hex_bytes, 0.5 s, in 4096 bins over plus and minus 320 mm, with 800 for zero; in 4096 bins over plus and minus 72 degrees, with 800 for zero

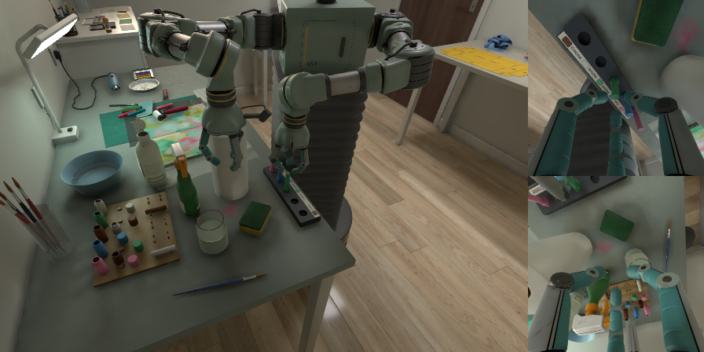R -86 421 563, 0 100 1, -45 1 -89, 36, tips 0 -26 147, 23 13 146, -22 13 146. L 72 530 675, -4 100 6, -94 -2 -35, 28, tips 0 22 147, 19 -11 147, -19 -11 146. Base. Camera 648, 0 64 77, 100 0 0

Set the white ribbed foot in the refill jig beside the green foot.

800800800800800800BED8008008008008008008008008007F5803707800800800CD2800800800800800800800800800800800800
